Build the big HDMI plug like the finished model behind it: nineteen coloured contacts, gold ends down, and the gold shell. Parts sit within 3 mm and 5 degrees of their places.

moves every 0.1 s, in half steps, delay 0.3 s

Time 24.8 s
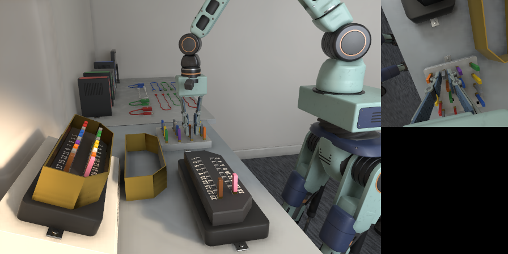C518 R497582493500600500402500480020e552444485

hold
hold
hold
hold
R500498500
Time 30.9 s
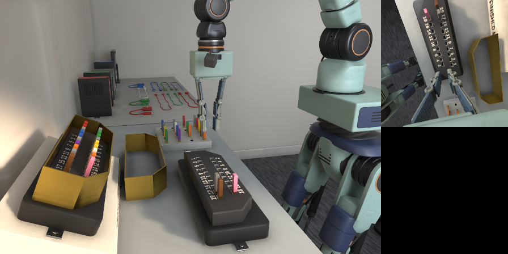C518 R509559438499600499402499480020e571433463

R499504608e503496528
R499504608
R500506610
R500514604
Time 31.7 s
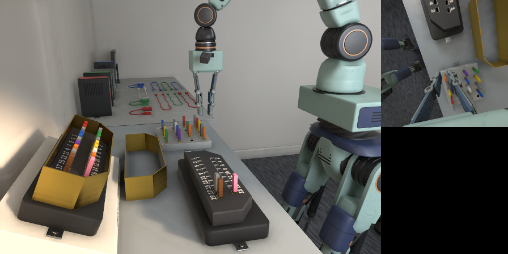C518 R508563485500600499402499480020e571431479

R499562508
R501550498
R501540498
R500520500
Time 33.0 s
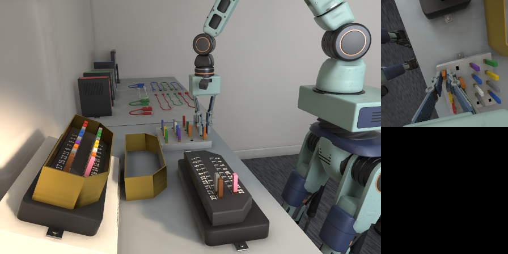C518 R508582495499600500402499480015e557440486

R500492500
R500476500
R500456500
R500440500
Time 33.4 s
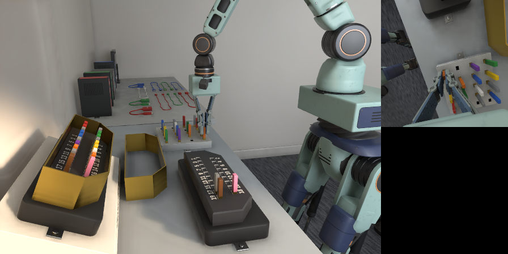C518 R508582495499600500402499480007e557440486

R500428487
R504424465
R505436438
R509464414
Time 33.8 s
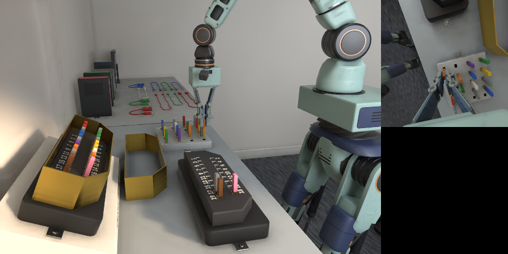C518 R508576495499600500402499480007e563436485

R509488401
R508498399e509498461
R508500397e506500460
R509500395
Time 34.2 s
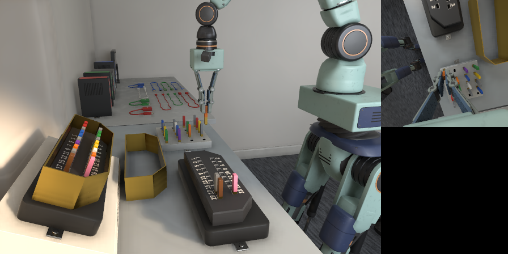C518 R509561485499600500402499481007e573430480

R508500397
R509500400
R510500398
R508500397
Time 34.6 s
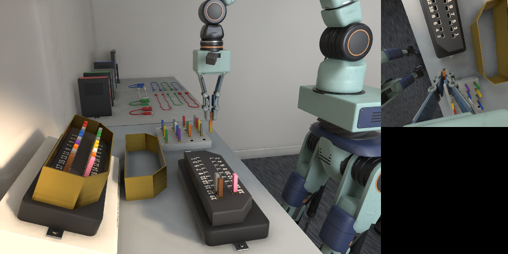C518 R511560460499600500402499480007e575430471

R508500397
R508500397
R510502398
R508500397
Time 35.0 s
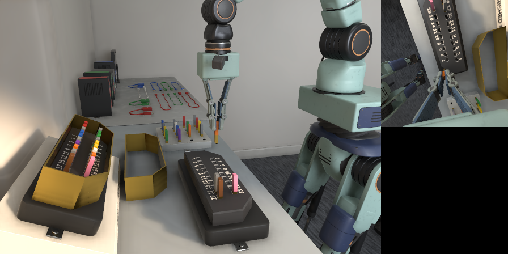C518 R514560440500600500402500480007e574432463

R508502397
R509506400
R508512416
R505522443e494522462
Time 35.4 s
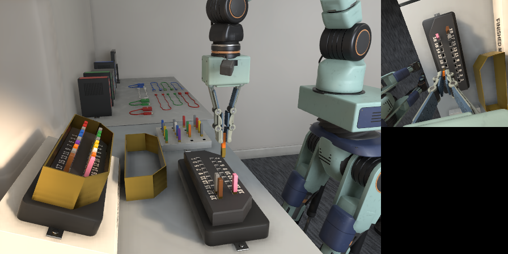C518 R516560418500600500402500480007e572435454

R503526467
R500522487
R498512499
R499504502
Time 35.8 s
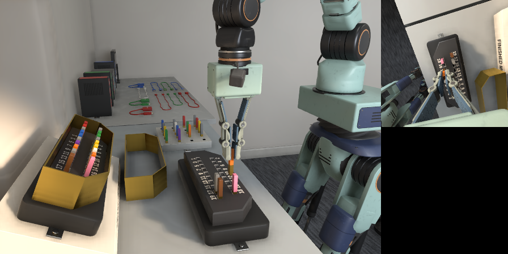C518 R518563397500600500402500480007e570440444

hold
hold
R500500500
R500504500
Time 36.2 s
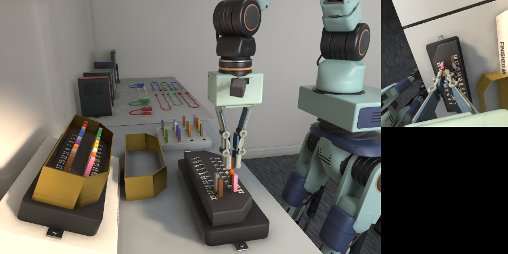C518 R518566395500600499402499480007e569442442

R500510500
R500520500
R500532500
R500534500
R500524500
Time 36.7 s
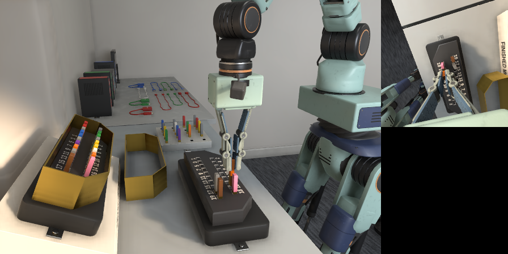C518 R518568395499600499402499480007e569442442

R500510500499500502513
R500504500
hold
hold
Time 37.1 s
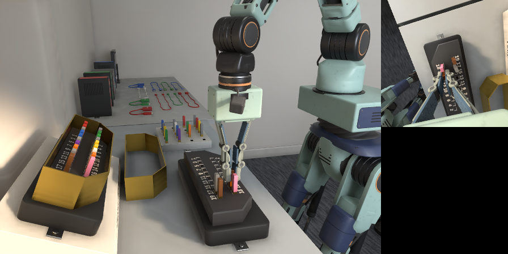C518 R518574395499600499402499480007e567445440

hold
hold
hold
hold
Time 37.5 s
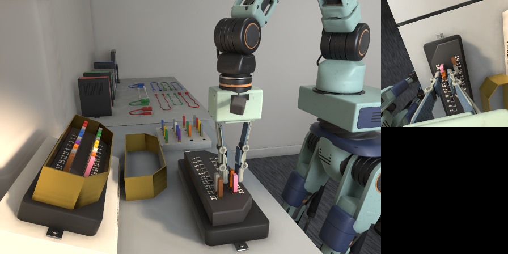C518 R518574395499600499402499480020e567445440

hold
R500478500
R499456502
R497436516
R492428535
R488444566
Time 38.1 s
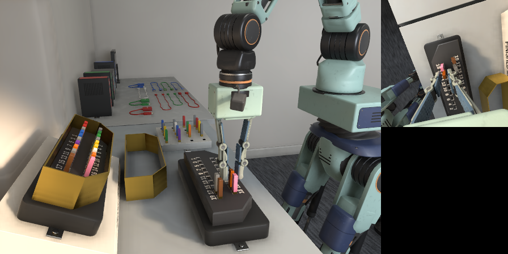C518 R518572395499600499402499480020e568444440

R484472590501500498500
R480492599
R479502598
R480504599
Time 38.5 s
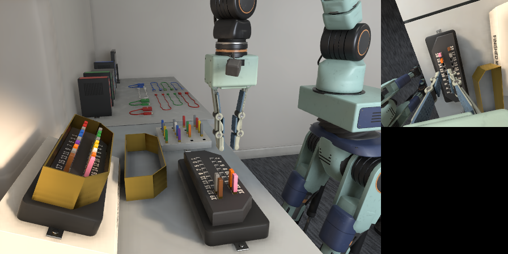C518 R516558406499600499402498480020e572437449

R480506601
R479504603
R481506603
R480504601e496496528
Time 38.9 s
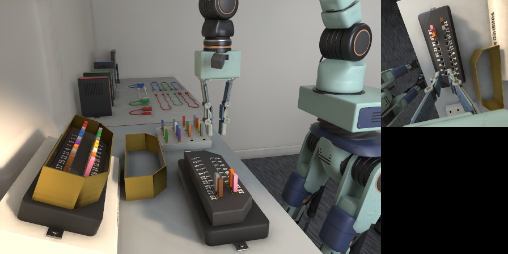C518 R511558427499600499402499480020e572434459

R478504600
R480504601
R480506601
R480506601
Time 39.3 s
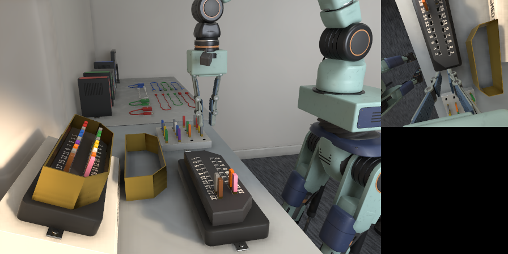C518 R507559447499600499402499480020e571432467

R480506601
R480504601
R480506601
R481514597
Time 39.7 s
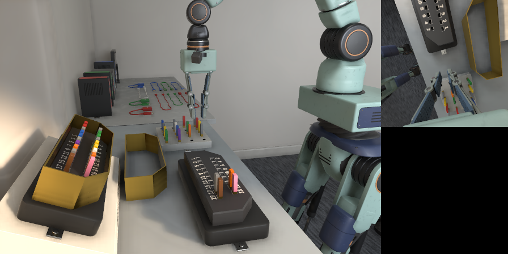C518 R502560472499600499402499480020e569433475

R481526591
R486548571
R491564545
R495564520e462530506
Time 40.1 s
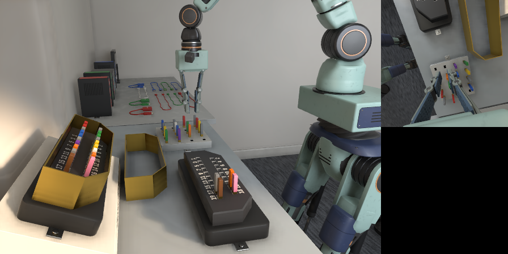C518 R497563494500600499402499480020e564435483

R499556504
R501548498
R500536500
R500520500
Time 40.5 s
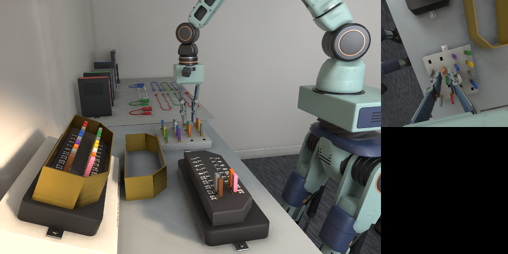C518 R495574503500600499402500480020e555442488

hold
hold
hold
R500500500500500500480
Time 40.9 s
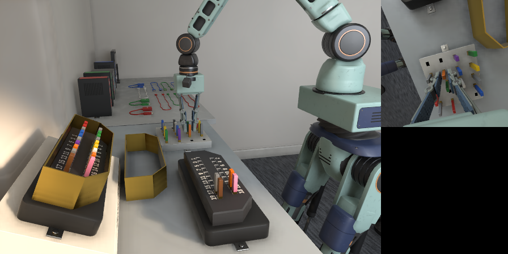C518 R495582503499600500402499480020e551446489

hold
hold
hold
hold
hold
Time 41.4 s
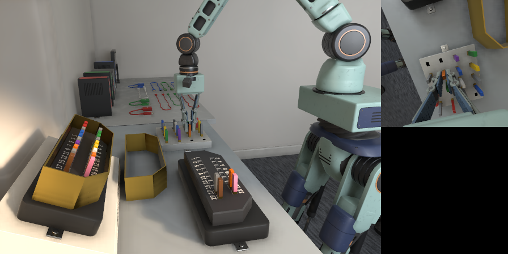C518 R495582503499600500402499480012e551446489

R500498500
R500484500
R500464500
R500442500
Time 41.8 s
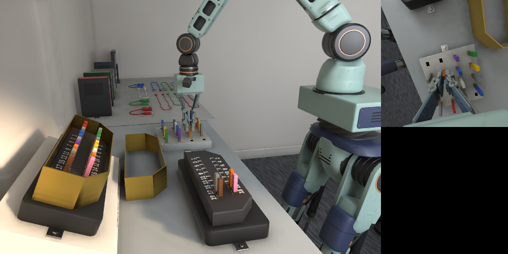C518 R495582503499600500402499480007e551446489

R500428494
R504424470
R508428441
R511454415
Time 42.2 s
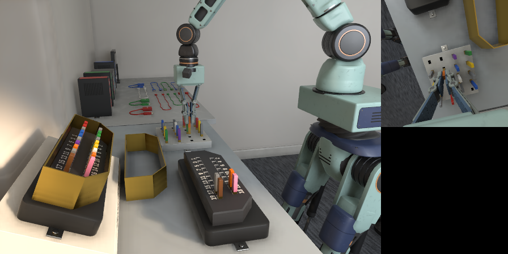C518 R495573503499600500402499480007e555442488

R512482398
R511496394
R511500394
R511500394
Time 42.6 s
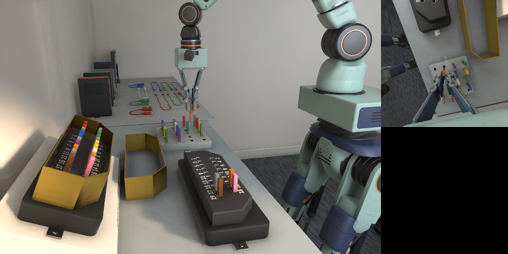C518 R497560488499600500402499480007e565435482

R510500391
R512500392e505502455
R512500392
R512500392
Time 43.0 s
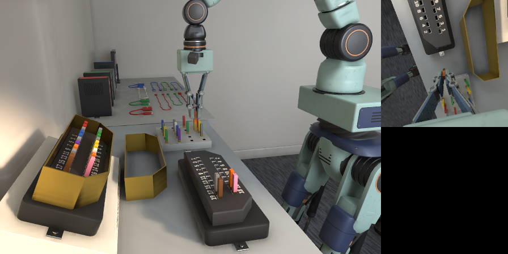C518 R500560464499600500402499480007e567434474

R513500395
R512500392
R512500392
R511500394
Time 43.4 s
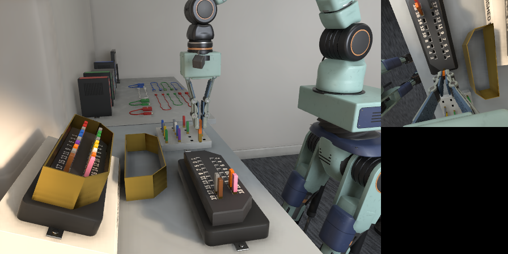C518 R503560441499600500402499480007e568435464

R513502395
R512504392
R512508398
R508518422
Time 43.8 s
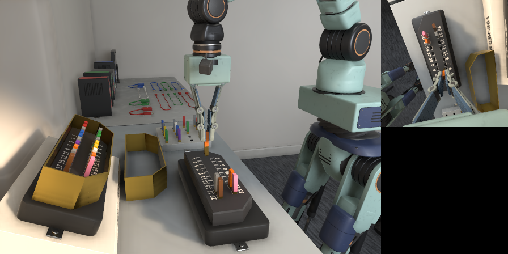C518 R506560417499600500402499480007e567438455

R504526451
R502524477
R502518494e500506489
hold
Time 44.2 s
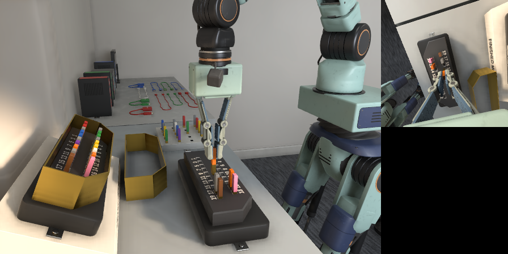C518 R509563398500600500402500480007e566443444

R499502502
hold
hold
hold
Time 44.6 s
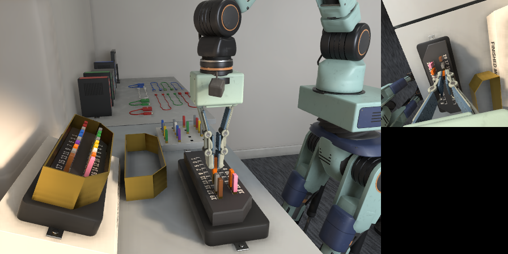C518 R509566396499600499402499480007e565445442

hold
R500506500
R498514499
R498528499
R500534500
R500530500
R500518500500500500513
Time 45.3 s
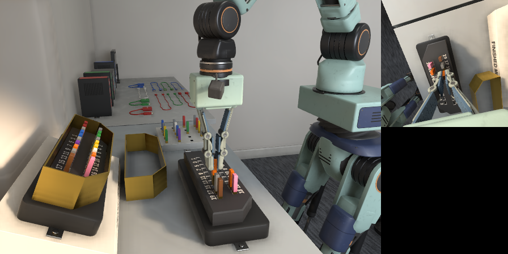C518 R509567396499600499402499480007e564446441

R500508500
hold
hold
hold
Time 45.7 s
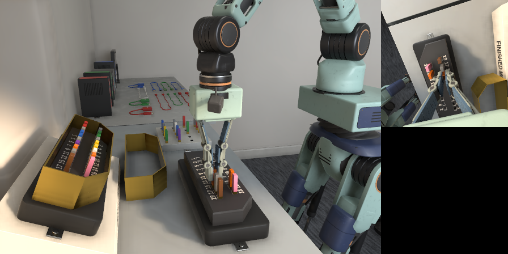C518 R509573396499600499402499480007e562449440

hold
R500478500
R499452504
R495432520
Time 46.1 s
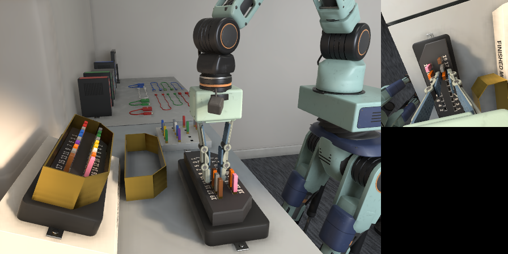C518 R509574396499600499402499480020e562449439

R492428542
R484446571
R480476593
R477496602
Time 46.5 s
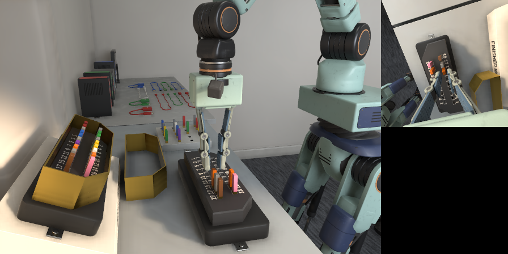C518 R509567397499600499402499480020e565444443

R477502604
R477504604
R478506607
R478504605e497494533
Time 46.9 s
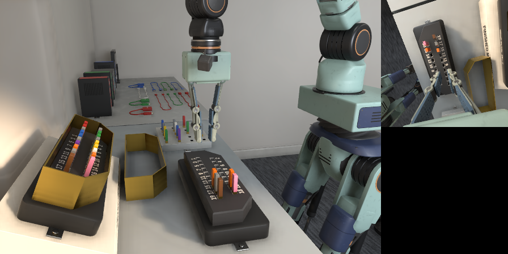C518 R505558413499600499402499480020e567438454

R478504605
R477504604
R477506604
R477506602
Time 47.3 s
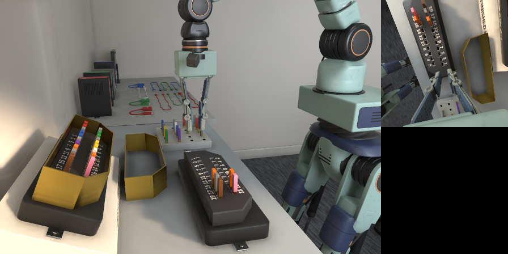C518 R499559440499600499402499480020e566436463

R479504603
R478504605
R478504607
R476506606
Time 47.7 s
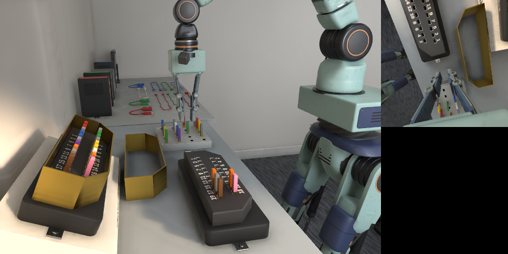C518 R493560462500600499402499480020e563436472

R477508604
R477512604
R479522598
R484542577e467530529
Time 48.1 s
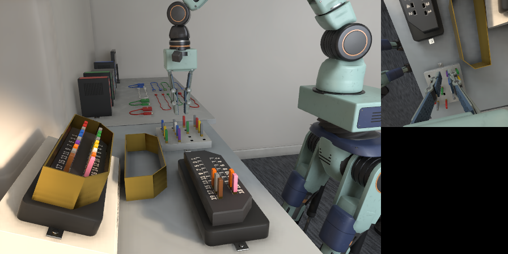C518 R489560483500600499402499480020e559439481

R488562553
R494566523
R497560508501500503500
R500548500
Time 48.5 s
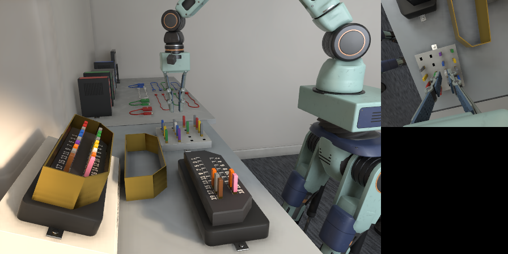C518 R484565505500600499402500480020e552445490

R501538498
R501522498
hold
hold
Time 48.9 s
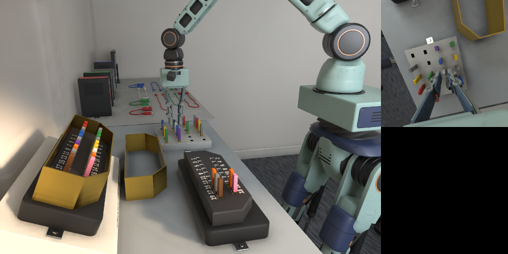C518 R482579510499600499402499480020e546451493

hold
R500500500500500500480
hold
hold
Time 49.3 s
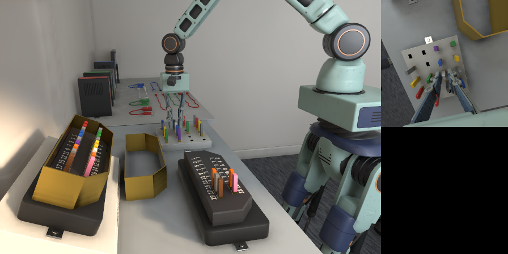C518 R482582510499600500402499480020e545452493

hold
hold
hold
R500498500
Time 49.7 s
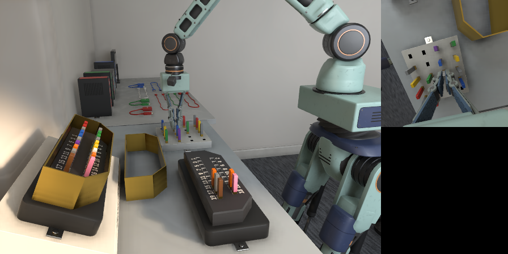C518 R482582510499600500402499480008e545452493

R500484500
R500466500
R500446500
R501432496
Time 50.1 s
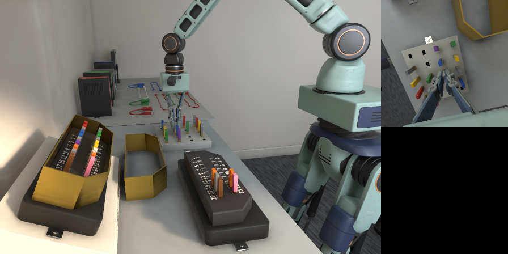C518 R482582510499600500402499480007e545452493

R507424475
R515428450
R522452423
R528478408
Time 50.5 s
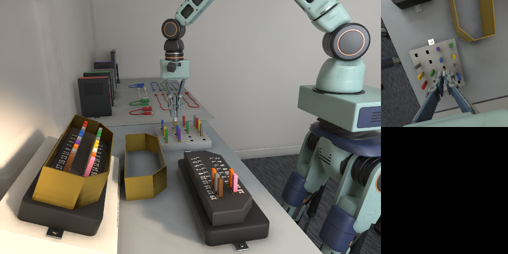C518 R483569509499600500402498480007e550447492

R530496400
R530500400e520486454
R530500400
R528500400
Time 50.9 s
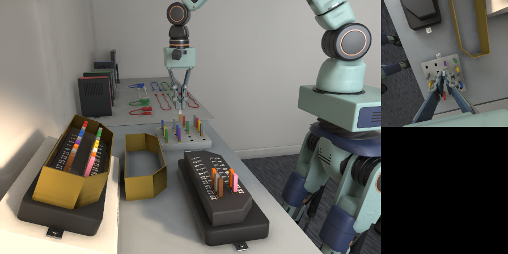C518 R488560491499600500402499480007e559439484

R528500400
R530500400
R530500400
R530500400
